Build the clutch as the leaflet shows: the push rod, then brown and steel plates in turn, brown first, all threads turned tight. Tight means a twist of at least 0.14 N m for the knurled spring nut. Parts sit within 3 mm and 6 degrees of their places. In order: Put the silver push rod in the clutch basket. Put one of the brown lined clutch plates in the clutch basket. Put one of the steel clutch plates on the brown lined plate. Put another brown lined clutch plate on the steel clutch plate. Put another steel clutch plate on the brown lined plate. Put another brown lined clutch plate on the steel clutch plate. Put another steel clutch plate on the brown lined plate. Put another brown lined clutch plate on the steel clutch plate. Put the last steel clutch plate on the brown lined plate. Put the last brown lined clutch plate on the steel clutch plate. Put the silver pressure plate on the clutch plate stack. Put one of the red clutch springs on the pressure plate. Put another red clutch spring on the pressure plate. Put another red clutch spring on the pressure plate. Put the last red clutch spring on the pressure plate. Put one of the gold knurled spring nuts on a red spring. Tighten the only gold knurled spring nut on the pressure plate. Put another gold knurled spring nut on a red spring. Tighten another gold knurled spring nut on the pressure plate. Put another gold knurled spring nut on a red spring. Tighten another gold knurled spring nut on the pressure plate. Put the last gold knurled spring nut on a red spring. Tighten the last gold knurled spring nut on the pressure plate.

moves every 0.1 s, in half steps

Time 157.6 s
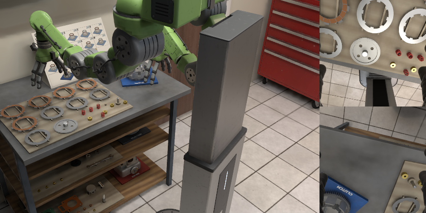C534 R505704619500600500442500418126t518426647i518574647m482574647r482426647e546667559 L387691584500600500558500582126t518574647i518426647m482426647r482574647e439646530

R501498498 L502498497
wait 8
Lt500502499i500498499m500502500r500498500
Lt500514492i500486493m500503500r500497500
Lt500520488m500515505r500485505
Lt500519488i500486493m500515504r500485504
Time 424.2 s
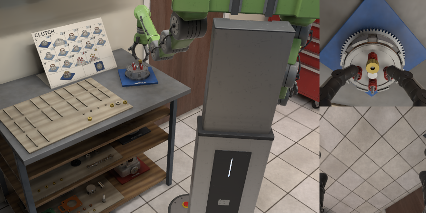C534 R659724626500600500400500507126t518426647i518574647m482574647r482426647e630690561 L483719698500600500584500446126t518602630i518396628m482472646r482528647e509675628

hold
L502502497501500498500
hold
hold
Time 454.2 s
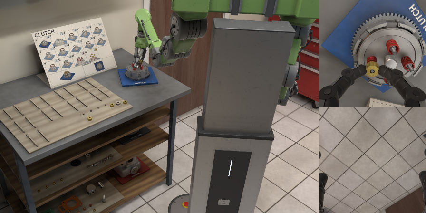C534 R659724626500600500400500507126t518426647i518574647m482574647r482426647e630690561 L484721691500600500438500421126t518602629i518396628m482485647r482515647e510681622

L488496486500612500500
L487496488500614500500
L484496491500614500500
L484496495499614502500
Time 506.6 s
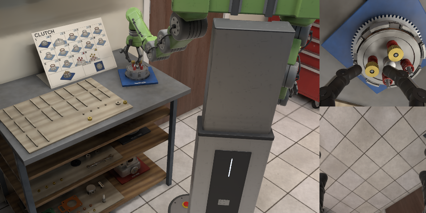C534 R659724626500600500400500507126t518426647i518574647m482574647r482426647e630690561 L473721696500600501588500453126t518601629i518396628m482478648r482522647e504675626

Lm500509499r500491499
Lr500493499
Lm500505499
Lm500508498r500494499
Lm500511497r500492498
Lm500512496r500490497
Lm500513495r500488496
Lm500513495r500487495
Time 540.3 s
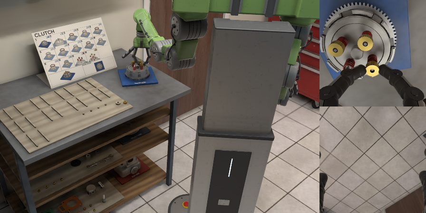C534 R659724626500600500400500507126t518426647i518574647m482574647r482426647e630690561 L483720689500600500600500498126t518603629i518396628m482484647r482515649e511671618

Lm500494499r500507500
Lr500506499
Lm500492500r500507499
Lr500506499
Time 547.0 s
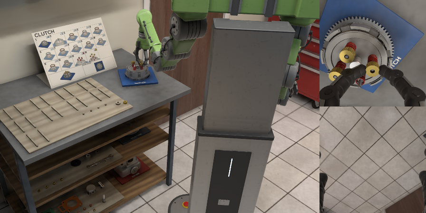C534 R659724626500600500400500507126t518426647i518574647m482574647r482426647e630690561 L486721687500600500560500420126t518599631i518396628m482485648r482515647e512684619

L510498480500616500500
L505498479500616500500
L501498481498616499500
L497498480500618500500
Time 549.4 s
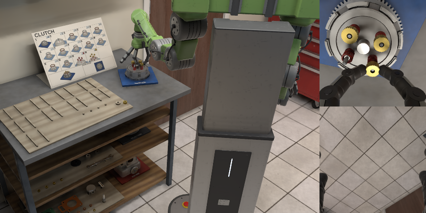C534 R659724626500600500400500507126t518426647i518574647m482574647r482426647e630690561 L481721688500600500593500537126t518599631i518396628m482485647r482515647e510669618

L514496501502586501500
L511496498501552498500
hold
hold
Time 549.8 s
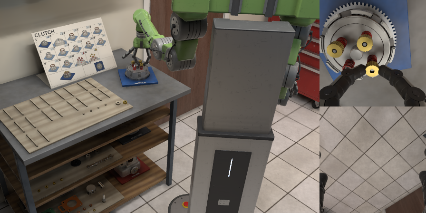C534 R659724626500600500400500507126t518426647i518574647m482574647r482426647e630690561 L483721689500600500600500497126t518599631i518396628m482484648r482515647e511668617

hold
Lm500493500r500507500
Lm500494499r500506499
Lm500494499
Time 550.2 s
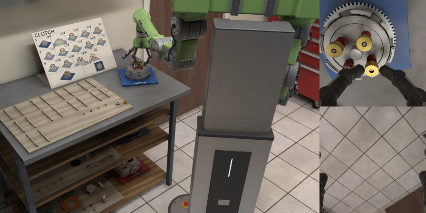C534 R659724626500600500400500507126t518426647i518574647m482574647r482426647e630690561 L483721689501600500600499497126t518599631i518396628m482480647r482519647e511668617

Lm500493499r500508499
Lm500492500r500508500
Lm500494500
hold
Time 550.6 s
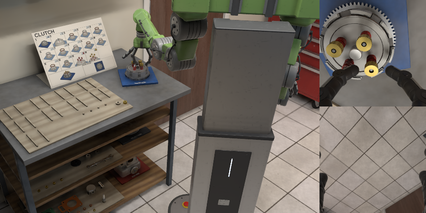C534 R659724626500600500400500507126t518426647i518574647m482574647r482426647e630690561 L483721689501600500600499498126t518599631i518396628m482473647r482526646e511668617

hold
L500498497
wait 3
L498488499500486500500
L497480498500472500500
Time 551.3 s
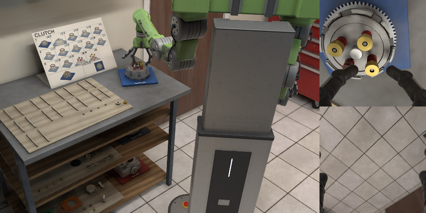C534 R659724626500600500400500507126t518426647i518574647m482574647r482426647e630690561 L483720689501600500600499501126t518599631i518396628m482472647r482527647e511668618

L494482498502462501500
L494492495500452500500
L490498493500426500500
L487498491500400500500
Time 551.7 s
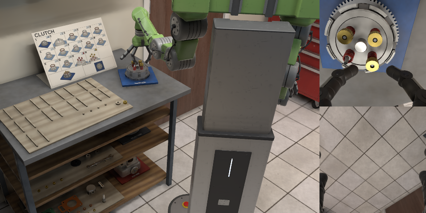C534 R659724626500600500400500507126t518426647i518574647m482574647r482426647e630690561 L482718688501600500596499529126t518599631i518396628m482472647r482527647e510668618

L487498488500386500500
L488498486500384500500
L493498483500384500500
L496498482499384502500
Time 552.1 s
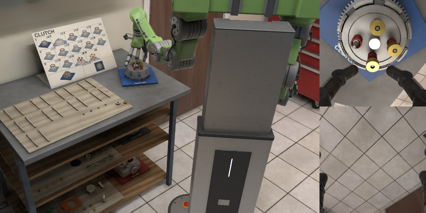C534 R659724626500600500400500507126t518426647i518574647m482574647r482426647e630690561 L479718686500600501536499593126t518599631i518396628m482472647r482527647e509672616

L500498480498384499500
L502498480498384499500
L507500480500384500500
L510500483499384502500
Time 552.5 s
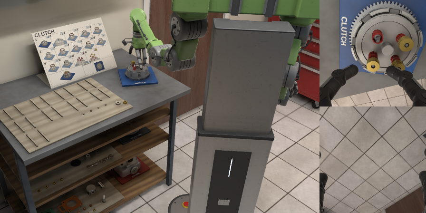C534 R659724626500600500400500507126t518426647i518574647m482574647r482426647e630690561 L479718682500600501456500590126t518599631i518396628m482472647r482527647e510676614

L513500485498384499500
L515496489498384499500
L517498493498384499500e507506498
L518498496500384500500e510498497
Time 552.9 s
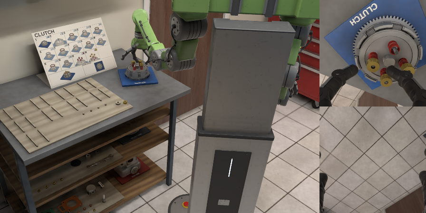C534 R659724626500600500400500507126t518426647i518574647m482574647r482426647e630690561 L481718680500600500407500538126t518599631i518396628m482472647r482527647e511680613

L518498499500384500500
L517498500500384500500
L516500505498384499500
L516498509500382500500
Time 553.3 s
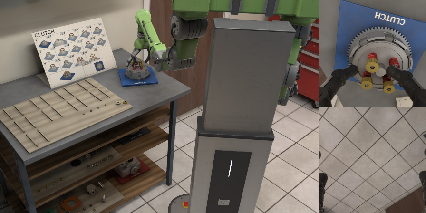C534 R659724626500600500400500507126t518426647i518574647m482574647r482426647e630690561 L485718680500600500410500457126t518599631i518396628m482472647r482527647e512681613

L513498512500384500500
L511498513500384500500
L505498514500384500500
L502498514500384500500
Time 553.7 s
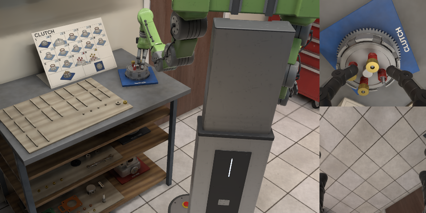C534 R659724626500600500400500507126t518426647i518574647m482574647r482426647e630690561 L487718683500600500471500404126t518599631i518396628m482472647r482527647e513683616

L499498514501384498500
L497498515500384500500
L493496512500384500500
L490496510502386501500
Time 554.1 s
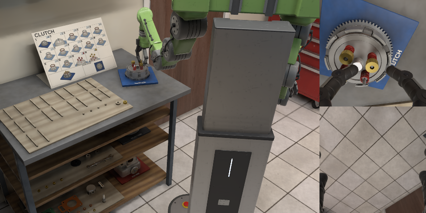C534 R659724626500600500400500507126t518426647i518574647m482574647r482426647e630690561 L487718687501600499559499420126t518599631i518396628m482472647r482527647e511683620

L488500506502396501500
L489504505500414500500
L494508501500450500500
L498512499
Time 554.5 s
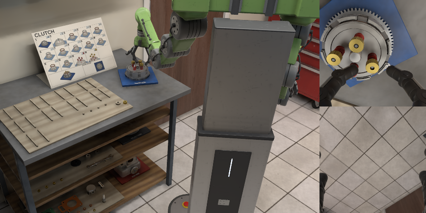C534 R659724626500600500400500507126t518426647i518574647m482574647r482426647e630689561 L484719688501600499594499467126t518599631i518396628m482472647r482527647e510682621

L501508498502498501500
L501502498
hold
hold
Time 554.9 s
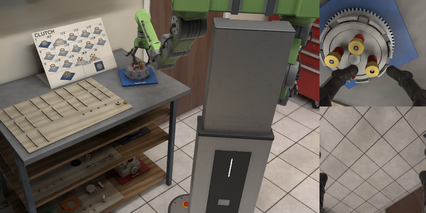C534 R659724626500600500400500507126t518426647i518574647m482574647r482426647e630689561 L484721688500600500595500468126t518599631i518396628m482472647r482527647e511683620

Lm500508500r500492500
Lm500507501r500493501
Lm500507501r500493501
Lm500508500r500492500
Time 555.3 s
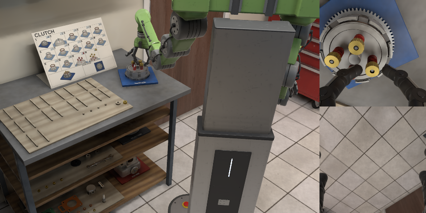C534 R659724626500600500400500507126t518426647i518574647m482574647r482426647e630689561 L484721689500600500595500468126t518599631i518396628m482478647r482521647e511683620

Lm500509499r500492499
hold
Lm500505499r500495499
Lm500508499r500493499
Lm500510498r500491499
Lm500511497r500490498
Lm500513495r500488496
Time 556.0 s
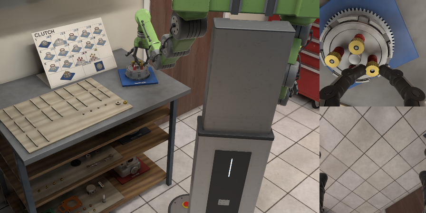C534 R659724626500600500400500507126t518426647i518574647m482574647r482426647e630689561 L484721688500600500595500468126t518599631i518396628m482484648r482515648e511683620

Lr500487495
L502498497500504500500
L506498495500532500500
L510498493500564500500
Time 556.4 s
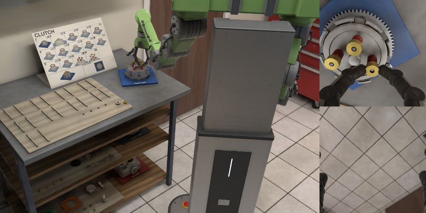C534 R659724626500600500400500507126t518426647i518574647m482574647r482426647e630690561 L485721688500600500592500460126t518599631i518396628m482484648r482515648e511683620

L513498489500592500500
L513500485500608500500
L510498483500616500500
L507498480500616500500
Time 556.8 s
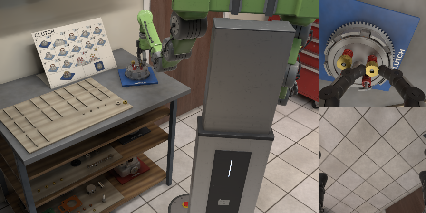C534 R659724626500600500400500507126t518426647i518574647m482574647r482426647e630689561 L487721686500600500533500405126t518599631i518396628m482484648r482515648e512684618

L504498481500616500500
L500500480500618500500
L497500480500618500500
L493498483500616500500
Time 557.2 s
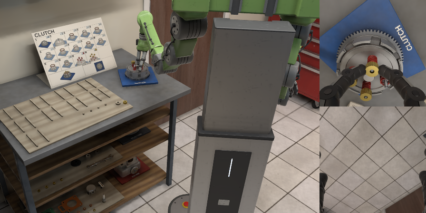C534 R659724626500600500400500507126t518426647i518574647m482574647r482426647e630689561 L487721682500600501461501408126t518599631i518396628m482484648r482515648e513685615

L489498485498616499500
L488498486500616500500
L485498489500616500500
L486500492500616500500
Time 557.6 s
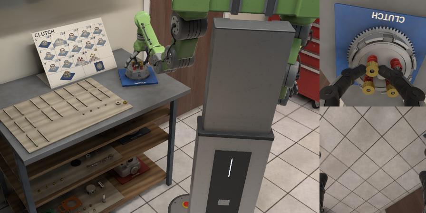C534 R659724626500600500400500507126t518426647i518574647m482574647r482426647e630690561 L484721680501600500403501476126t518599631i518396628m482484648r482515648e512684613

L485500497500616500500
L483498500502618501500
L485498504502618501500
L488498506502616501500
